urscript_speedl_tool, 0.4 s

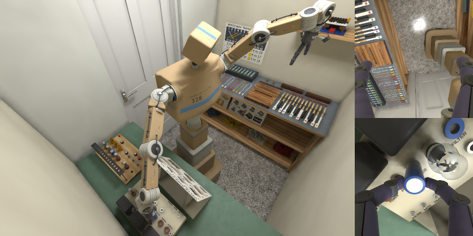R -223 1095 243, 0 100 2, 0 -2 100, 25, tips 0 -20 144, 0 21 145. L 640 531 884, 0 100 0, -78 0 -62, 126, tips 0 75 146, 0 -74 147. Base. Camera 1227, -5 74 67, 100 7 0

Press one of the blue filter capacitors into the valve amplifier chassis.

speedl(in_tool([0.001, -0.004, -0.012, -0.01, -0.01, 0.00]), a=5) # right
rq_move(222) # right
set_thumb([0.000, -0.092, 0.050]) # right
set_index([0.000, 0.130, 0.092]) # right
speedl(in_tool([0.002, 0.002, 0.000, 0.00, 0.00, 0.00]), a=5) # left
rq_move(0) # left
set_thumb([0.000, 0.000, 0.000]) # left
set_index([0.000, 0.000, 0.000]) # left
set_base([0.000, 0.000, 0.000])
